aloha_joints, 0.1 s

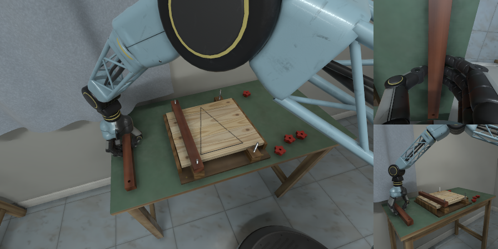R joints -23 62 0 68 2 49 -51, 838 343 800, 1 4 -100, 30 95 4, 31, tips 0 -28 175, 30 26 178, 0 26 178, -30 26 178. Torso joints 503. Base. Camera 330 337 1385, 58 -34 -74, -56 -83 -5
[-0.402, 1.083, 0.007, 1.183, 0.032, 0.852, -0.884, 0.20, 0.000, -0.028, 0.175, 0.030, 0.026, 0.178, 0.000, 0.026, 0.178, -0.030, 0.026, 0.178, 0.503, 0.000, 0.000, 0.000]

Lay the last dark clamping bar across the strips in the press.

[-0.408, 1.041, 0.008, 1.217, 0.030, 0.858, -0.876, 0.11, 0.000, -0.010, 0.168, 0.030, 0.017, 0.175, 0.000, 0.016, 0.175, -0.030, 0.016, 0.175, 0.503, 0.000, 0.000, 0.000]
